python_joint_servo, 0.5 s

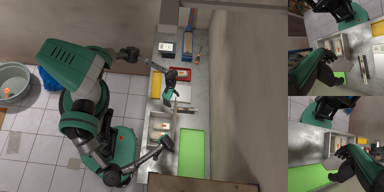R joints 42 38 -39 98 70 -95 -107, 481 -174 232, 51 -5 -86, -66 61 -43, 61, tips 14 9 124, 21 85 126, 4 85 125, -12 86 122, -27 88 109. L joints 45 39 -43 98 70 -91 -112, 492 157 236, 58 -1 -82, 69 54 48, 63, tips 15 -8 124, 21 -86 126, 4 -85 125, -13 -86 121, -28 -88 109. Torso joints 454. Base. Camera 384 -639 1687, -5 48 -87, 99 10 0
right.servo_j([0.732, 0.668, -0.683, 1.706, 1.214, -1.660, -1.862])
right.gripper.move(0.061)
right.move_thumb(0.014, 0.009, 0.124)
right.move_index(0.021, 0.085, 0.126)
right.move_middle(0.004, 0.085, 0.125)
right.move_ring(-0.012, 0.086, 0.122)
right.move_little(-0.027, 0.088, 0.109)
left.servo_j([0.781, 0.678, -0.754, 1.704, 1.226, -1.592, -1.953])
left.gripper.move(0.063)
left.move_thumb(0.015, -0.008, 0.124)
left.move_index(0.021, -0.086, 0.126)
left.move_middle(0.004, -0.085, 0.125)
left.move_ring(-0.013, -0.086, 0.121)
left.move_little(-0.028, -0.088, 0.109)
torso.move(0.454)
base.move(0.000, 0.000, 0.000)

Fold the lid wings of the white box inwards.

right.servo_j([0.741, 0.636, -0.689, 1.653, 1.223, -1.641, -1.903])
right.move_thumb(0.015, 0.008, 0.124)
left.servo_j([0.819, 0.607, -0.768, 1.615, 1.244, -1.621, -1.917])
left.gripper.move(0.062)
left.move_middle(0.004, -0.086, 0.126)
left.move_ring(-0.013, -0.087, 0.121)
base.move(0.000, 0.000, 0.001)
